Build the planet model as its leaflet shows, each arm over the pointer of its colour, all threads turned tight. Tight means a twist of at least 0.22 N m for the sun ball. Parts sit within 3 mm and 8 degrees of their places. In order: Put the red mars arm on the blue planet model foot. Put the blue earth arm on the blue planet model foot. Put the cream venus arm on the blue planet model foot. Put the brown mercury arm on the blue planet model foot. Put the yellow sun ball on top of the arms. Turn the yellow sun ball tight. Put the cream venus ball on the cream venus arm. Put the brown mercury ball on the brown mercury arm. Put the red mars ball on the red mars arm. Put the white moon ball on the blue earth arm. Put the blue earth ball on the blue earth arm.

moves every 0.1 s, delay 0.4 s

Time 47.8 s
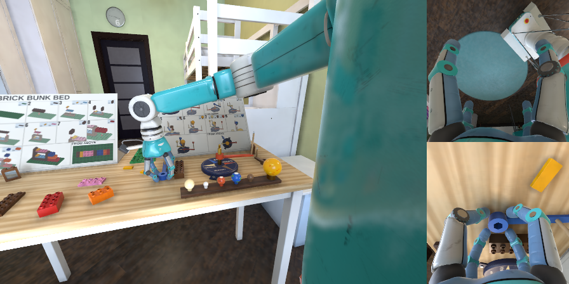C517 R458561359509599505553491585034t500477623i524500623m500524623r476500623e520488349 L420484214500600500558501581126t500573623i573500623m500427623r427500623e391442143 E445517

Rt500503499i497500499m500496499r504500499
Rt500508496i489500495m500488495r511500495
Rt500513493i482500490m500481490r518500490
R500497498t500515492i480500489m500479489r520500489
R500491498t500514493r519500490
R500481499i481500490
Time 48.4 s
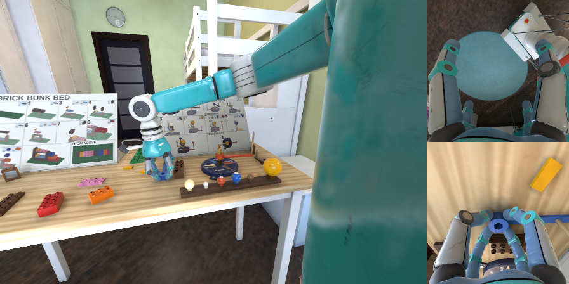C517 R458561359509599505553491585025t500481623i520500623m500520624r481500624e520487349 L420484214500600500558501581126t500573623i573500623m500427623r427500623e391442143 E445517

R500471499
R505463500500499500500
R515458503500496500500
R527461508500492500500e538475508
R539471512500488500500
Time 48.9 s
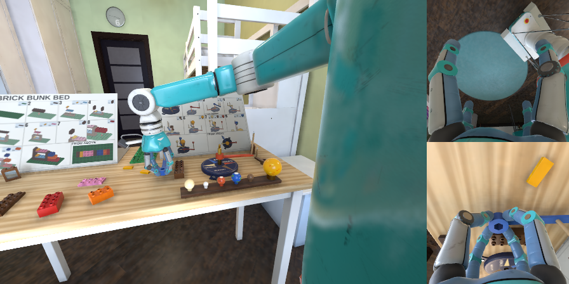C517 R458553359509599505553491585023t500482623i519500623m500519623r482500623e521484350 L420484214500600500558501581126t500573623i573500623m500427623r427500623e391442143 E445517

R545478515500487499500
R547480515500486499500
R547480515500486500500
R547480515500486500500
R546482515500486499500
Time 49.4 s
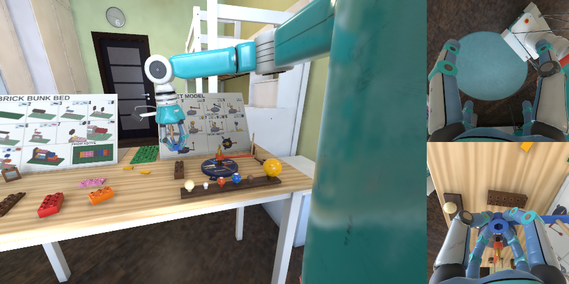C517 R474536365508599507538491592023t500482623i519500623m500519623r482500623e539472353 L420484214500600500558501581126t500573623i573500623m500427623r427500623e391442143 E445517

R543487515500486499500
R533496512500488499500
R518508506500491499500
R506512502500494499500
hold
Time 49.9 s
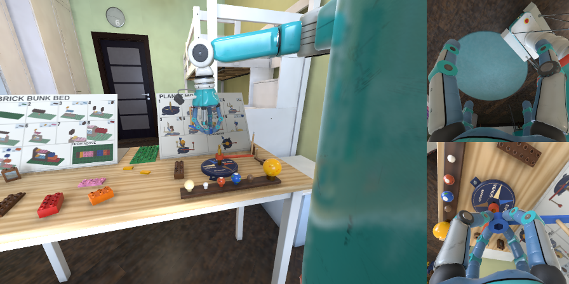C517 R499526374506599509512490599023t500482623i519500623m500519623r482500623e563462349 L420484214500600500558500581126t500573623i573500623m500427623r427500623e391442143 E445517

R500502498
hold
hold
hold
hold
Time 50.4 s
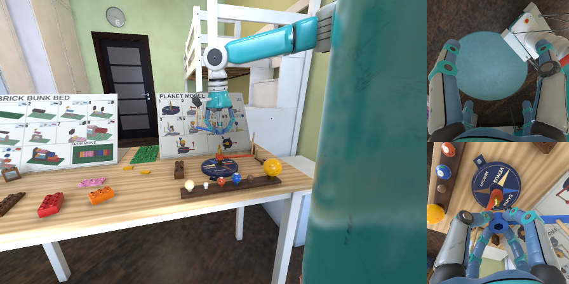C517 R504529377506599510502490599023t500482623i519500623m500519623r482500623e567462348 L420484214500600500558501581126t500573623i573500623m500427623r427500623e391442143 E445517

R498501498
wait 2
R499500497
hold
R499501498500500501500
R499507498
R500514498499500501500
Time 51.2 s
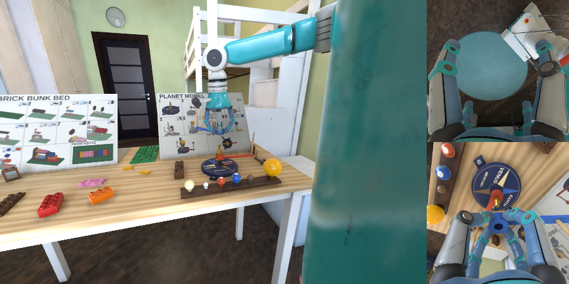C517 R504529377506599509503490599023t500482623i519500623m500519623r482500623e567462348 L420484214500600500558501581126t500573623i573500623m500427623r427500623e391442143 E445517

R499518498
R499519498499500501500
R499517498
R500513498
R500512498
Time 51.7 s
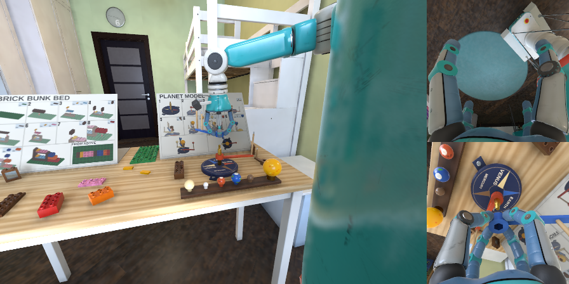C517 R504533376505600509503491600023t500482623i519500623m500519623r482500623e567463348 L420484214500600500558501581126t500573623i573500623m500427623r427500623e391442143 E445517

R499513497
R499514498
R500515498
R500517497
R499520497e499507501
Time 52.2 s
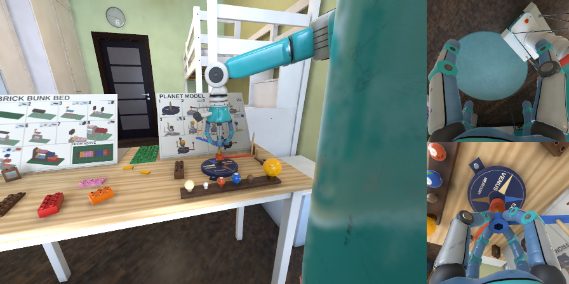C517 R504541376504600508503492600023t500482623i519500623m500519623r482500623e566466349 L420484214500600500558501581126t500573623i573500623m500427623r427500623e391442143 E445517

R499520497e499507501
R499516497e499507501
R500511497
R500507497
R499504497
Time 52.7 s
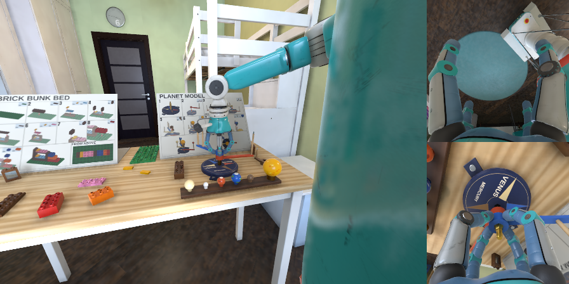C517 R504550376504600508503492600023t500483623i519500623m500519623r482500623e564469350 L420484214500600500558501581126t500573623i573500623m500427623r427500623e391442143 E445517

hold
Rt500512494m501480490r519500490
hold
Rt500510496i485500493m501485493r515500493
Rt500503499i495500498m500495498r505500498
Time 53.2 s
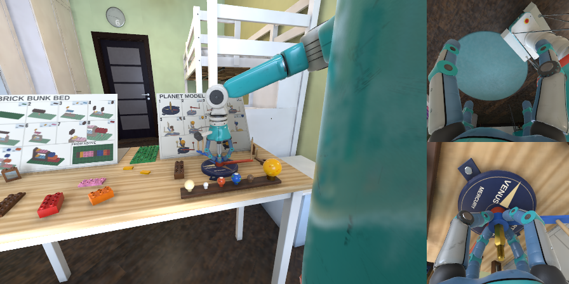C517 R504554376504600508503492600025t500482623i519500623m500520623r481500623e563470350 L420484214500600500558501581126t500573623i573500623m500427623r427500623e391442143 E445517

Rt500499500i501500500m500501500r499500500
Rt500498500i502500500m500502500r498500500
Rt500497500i503500500m500503500r497500500
Rt500496500i504500500m500504500r496500500
Rt500493500i507500500m500507500r493500500
R500500498t500494500i505500500m500505500
Rm500503500
hold
Rt500499500i501500500
hold
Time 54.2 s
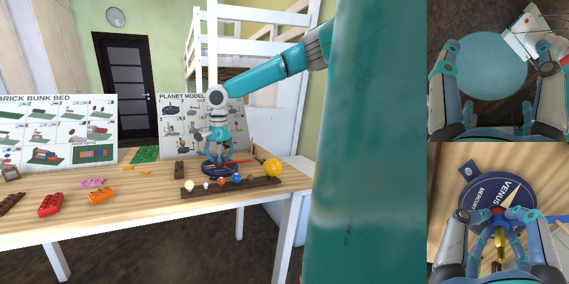C517 R504555376504600508503492600037t500475623i525500623m500526623r475500623e563471350 L420484214500600500558501581126t500573623i573500623m500427623r427500623e391442143 E445517

R499499498
R499495498
R500489498
R500480498
R499471498
R499462498
R500456498
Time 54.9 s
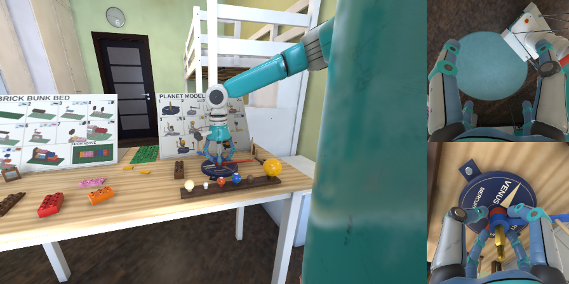C517 R504553376504600508503492600042t500472623i528500623m500528623r473500623e564469350 L420484214500600500558501581126t500573623i573500623m500427623r427500623e391442143 E445517

R499455498
R499459498
R499470498
R499481498
R499491498
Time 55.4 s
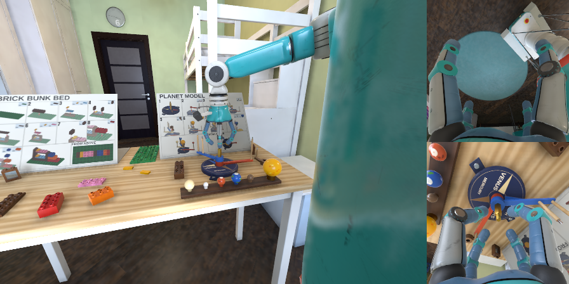C517 R504534376504600508503492600042t500472623i528500623m500528623r472500623e567462348 L420484214500600500558501581126t500573623i573500623m500427623r427500623e391442143 E445517

hold
hold
hold
B500500498
B502500491
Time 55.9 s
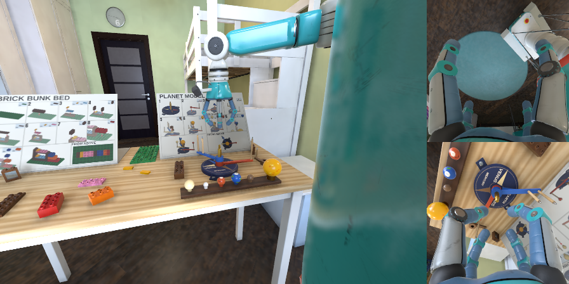C517 R504522376504600508503492600042t500472623i528500623m500528623r473500623e568459347 L420484214500600500558501581126t500573623i573500623m500427623r427500623e391442143 E445517

B504500479
R500501498 B506499467
R501500498 L500501499 B507498458
R500500499 B509497452
B511496445
R500501499 B513494439
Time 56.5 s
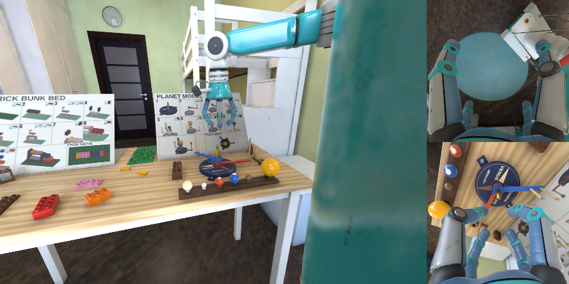C517 R504522376504600508503492600042t500472623i528500623m500528623r473500623e570459346 L420484214500600500558500581126t500573623i573500623m500427623r427500623e390442145 E445517

B513492437
B514490439
B517487437
L511497496 B519485431
B517483425
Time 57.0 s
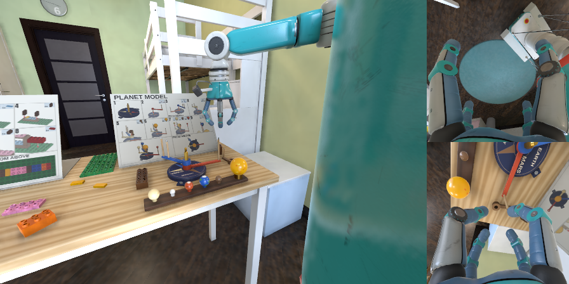C517 R505522376504600508503492600042t500472623i528500623m500528623r472500623e572459345 L420484215500600500558500581126t500573623i573500623m500427623r427500623e389442146 E445517

B507485418
R504496493 B507485413
B519479413
B522478427
R479510508 B511484459
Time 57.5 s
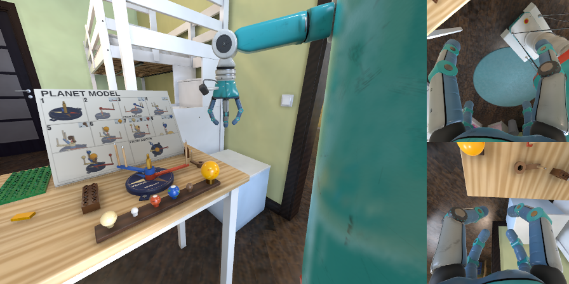C518 R510523375505600507503493600042t500472623i528500623m500528623r472500623e583456338 L425484214500600499558501581126t500573623i573500623m500427623r427500623e397439143 E445517

R486494492 B506486479
B504485479
L524490507 B502483484
R501499499 L502498497 B500482488
R491496495 L491503493
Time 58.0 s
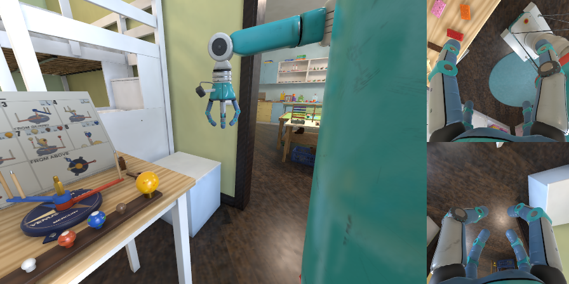C517 R507521377506599508503491600042t500472623i528500623m500528623r472500623e580458348 L422486216502600500558499582126t500573623i573500623m500427623r427500623e398440150 E445517

hold
R507499501500500501500
hold
hold
hold
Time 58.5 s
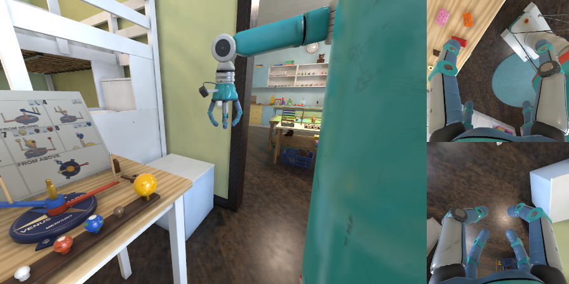C517 R509522378504600508503492600042t500472623i528500623m500528623r472500623e578457346 L424485216500600500558500581126t500573623i573500623m500427623r427500623e397439150 E445517

R502499499
hold
hold
hold
L502499498 B500500500 E501500
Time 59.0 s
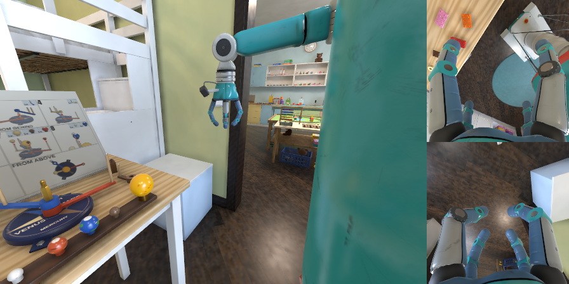C517 R509522378504600508503492600042t500472623i528500623m500528623r472500623e577457346 L425484216500600500558500581126t500573623i573500623m500427623r427500623e396439149 E445517

R501499498 L501499498 E512501
E533501
R500499499 E560502
E589502
R500498499 E615503
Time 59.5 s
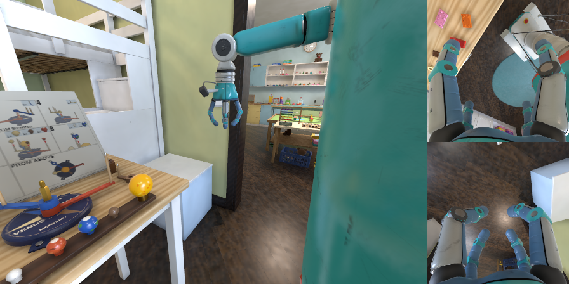C517 R509522378504600508503492600042t500472623i528500623m500528623r472500623e578457346 L424484216500600500558500581126t500573623i573500623m500427623r427500623e396439149 E446517

E638503
L501499498 E655504
E665504
E669504
E666504
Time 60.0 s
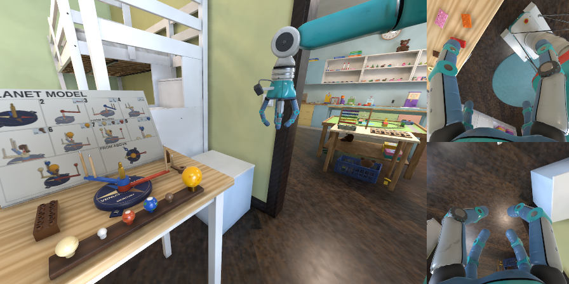C518 R569521361507600506543492590042t500472623i528500623m500528623r472500623e619457305 L427484247500600500586500551126t500573623i573500623m500427623r427500623e374439197 E469518

E658504
E643504
E622503
E596502
E567501
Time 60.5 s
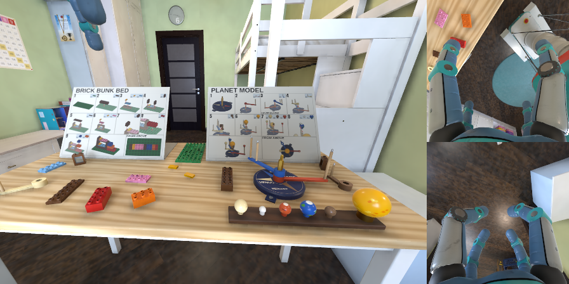C519 R647521256509600498597492523042t500472623i528500623m500528623r472500623e635457182 L469483294500600500594500465126t500573623i573500623m500427623r427500623e397438304 E520519

hold
hold
hold
hold
hold
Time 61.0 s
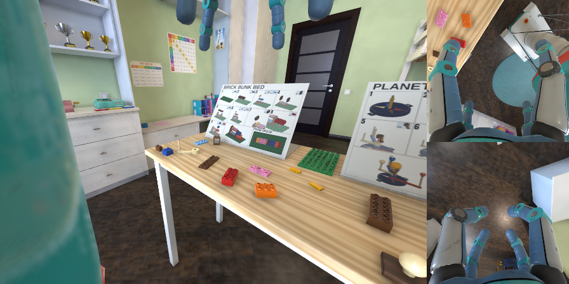C519 R640521170506600494594492467042t500472623i528500623m500528623r472500623e589456114 L511483299500600500560500420126t500573623i573500623m500427623r427500623e456438346 E553520

hold
hold
L497503506t500494500i494500500m500506500r506500500
L495509515t500488500i488500500m500512500r512500500
L492516528t500489500i489500500m500511500r511500500
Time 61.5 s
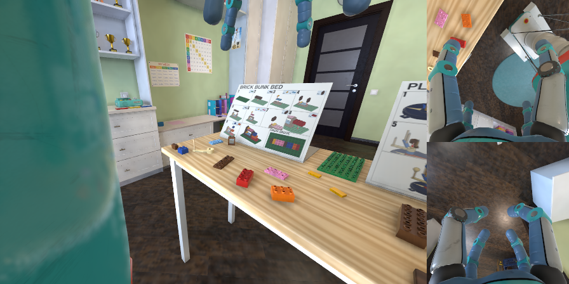C519 R638521165506600494593492464042t500472623i528500623m500528623r472500623e585456111 L514483299500600500557500418126t500573623i573500623m500427623r427500623e460438348 E555520

L490522538500501500500t500491500i489500500m500511500r511500500
L489526544t500494500i489500500m500511500r511500500
L488527545500501500500t500495500i489500500m500511500r511500500
L488527545500501499500t500495500i489500500m500511500r511500500
L488526546t500494500i489500500m500511500r511500500
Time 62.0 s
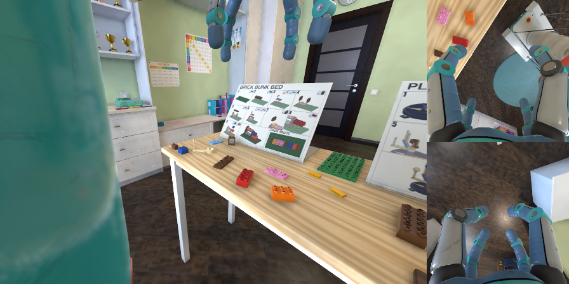C519 R638521165506600494593492464042t500472623i528500623m500528623r472500623e585456111 L512489308500600500557500418109t500561623i561500623m500439624r439500624e450444350 E555520

L488526546501501500500t500493500i489500500m500511500r511500500
L488527545501502500500t500492500i489500500m500511500r511500500
L489527545t500491500i488500500m500512500r512500500e494509501
L489527546t500491500i493500500m500507500r507500500e499508502
L488527546500501500500t500489500i494500500m500506500r506500500
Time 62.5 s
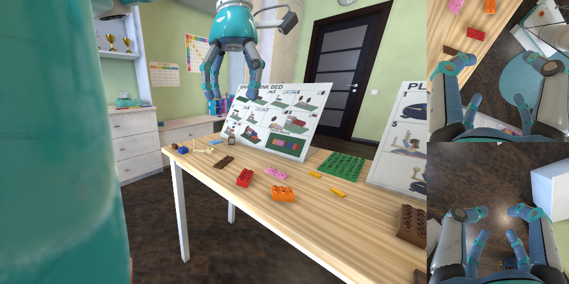C519 R638521165506600494593492464042t500472623i528500623m500528623r472500623e585456111 L506504333500600500555500417083t500552624i545500624m500455624r455500624e432451351 E555520

L488527545t500488500i496500500m500504500r504500500
L488527545500501499500t500496499i492500498m500508498r508500498
L489527545t500488496i480500493m500520493r520500493
L489527545501501500500t500496499i496500499m500504499r504500499
L489527545501502500500t500490498i492500497m500508497r508500497
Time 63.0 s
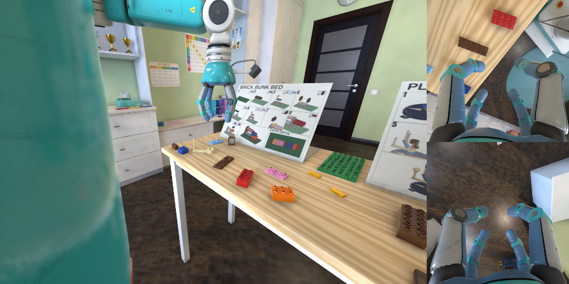C519 R638521165506600494593492464042t500472623i528500623m500528623r472500623e585456111 L501519358499600500553500415056t500537624i532500624m500468624r468500624e427455350 E555520

L489526544t500502502i510500503m500490503r490500503
L489525541
L491519531
L494512519501501500500
L497504508
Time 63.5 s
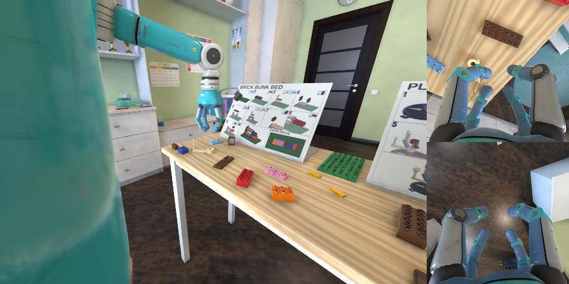C519 R638521165506600494593492464042t500472623i528500623m500528623r472500623e585456111 L495535383500600499551500414032t500525621i520500620m500480620r480500620e430462352 E555520

L498500502
hold
hold
L502507499500499500500e517506503
L504516499500498500500e521512505
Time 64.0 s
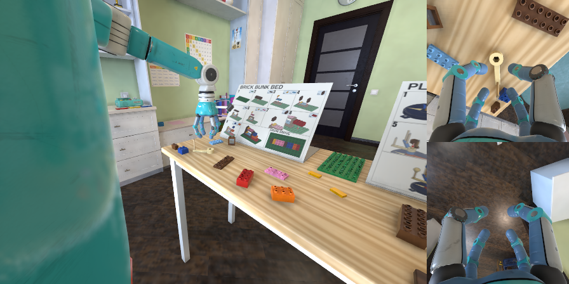C519 R638521165506600494593492464042t500472623i528500623m500528623r472500623e585456111 L493542396500600500551500414045t500529623i529500623m500471623r471500623e434466354 E555520

L506522498500498500500
L504525498500497500500
L502522498
L500517499
R498499499 L499513499
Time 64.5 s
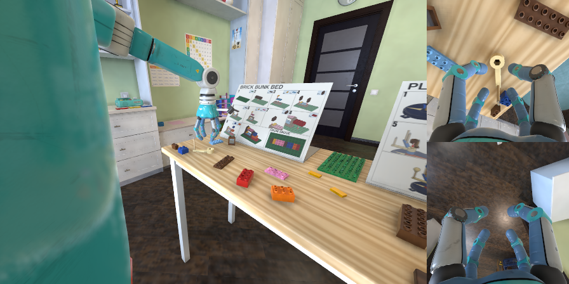C519 R638521165506600494593492464042t500472623i528500623m500528623r472500623e585456111 L494547396500600500552500415045t500529623i529500623m500471623r471500623e437468355 E555520

L498511499
L499506499
hold
hold
hold
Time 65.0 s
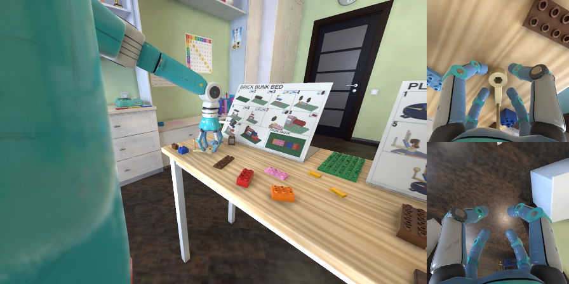C519 R637521165506600494593492464042t500472623i528500623m500528623r472500623e585456111 L495558396500600500554500416045t500529623i529500623m500471623r471500623e440473355 E555520

Lt500495500i496500500m500504500r504500500
hold
Lt500495500i495500500m500505500r505500500
Lt500495500i495500500m500505500r505500500
Lt500495500i496500500m500504500r504500500
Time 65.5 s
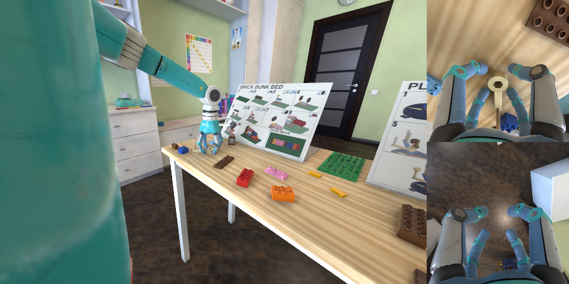C519 R637521165506600494593492464042t500472623i528500623m500528623r472500623e585456111 L496559396500600500554500416045t500529623i529500623m500471623r471500623e440474355 E555520

Lt500495500i495500500m500505500r505500500
Lt500495500i495500500m500505500r505500500
Lt500495500i495500500m500505500r505500500
Lt500500499i495500500m500500499r502500500
Lt500496498i496500498m500505498r504500498
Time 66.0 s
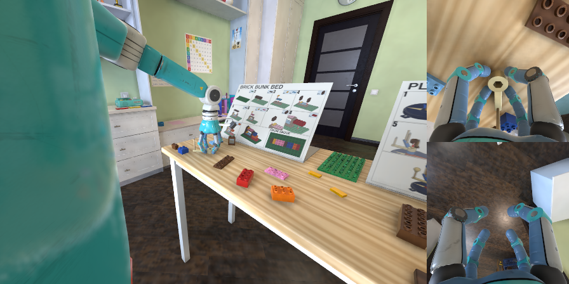C519 R637521165506600494593492464042t500472623i528500623m500528623r472500623e585456111 L496559396500600500554500416030t500521623i523500623m500477623r477500623e440474355 E555520

Lt500490495i489500494m500513494r512500494
Lt500486493i482500490m500520490r519500490
L499496499t500485493i481500490m500521490r520500490
L499490499t500486493m500520490
L499480499
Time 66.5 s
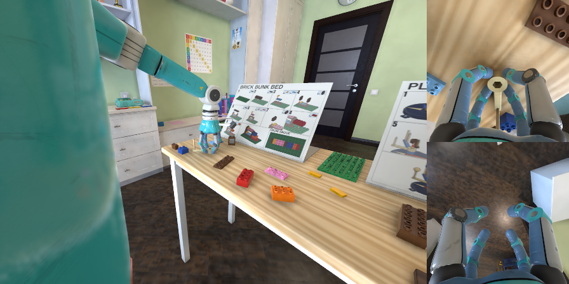C520 R637521165506600494593492464042t500472623i528500623m500528623r472500623e585456111 L496559396500600500554500416026t500518623i519500623m500479623r480500623e440474355 E555520

L499470499
L499462494500501500500
L501456486500503500500
L504457474500505500500
L506464463499507500500
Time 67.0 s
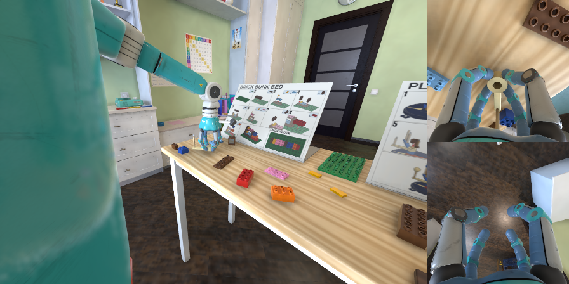C520 R637521165506600494593492464042t500472623i528500623m500528623r472500623e585456111 L496553396500600500554500416023t500517623i518500622m500480623r481500623e438470355 E555520

L507470457499509500500
L508472454500509500500
L508473454500509500500
L508473454499509500500
L508472454499509500500e509491501
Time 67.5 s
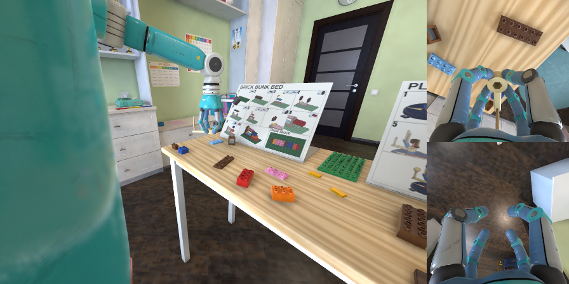C519 R637521165506600494593492464042t500472623i528500623m500528623r472500623e585456111 L498532383500600500546500411023t500517623i518500622m500480623r481500622e430460352 E555520

L508472453499509500500e512492502
L508472454499509500500
L508473454499509500500
L508472455500509500500
L508472454500509500500
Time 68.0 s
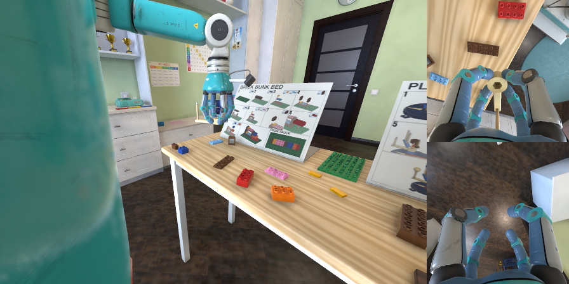C520 R637521165506600494593492464042t500472623i528500623m500528623r472500623e585456111 L503518358500600500530500405023t500517623i518500622m500480623r481500622e428454350 E555520

L508472453499509500500
L508472454499510500500
L508472455500510500500
L508472454500509500500e539488501
L508473454499509500500
